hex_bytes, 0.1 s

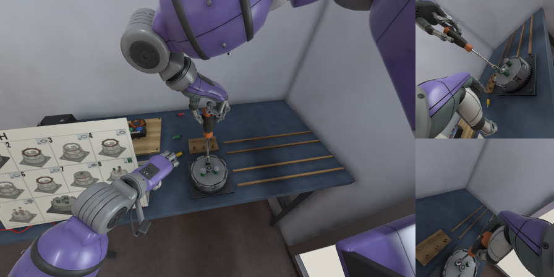R 1 269 322, 0 100 0, 94 0 34, 26, tips 15 27 124, 24 68 125, 6 67 125, -10 43 56. L -135 445 250, -8 91 41, -58 29 -76, 70, tips 15 -4 125, 21 -89 125, 4 -89 125, -12 -90 122. Base. Camera 539, 0 74 68, 100 0 0

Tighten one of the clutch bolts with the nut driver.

8008008007FE80179FB7180080080080080080080780E800800800800800800800800800800454800800800800800800800800800800800800800800800
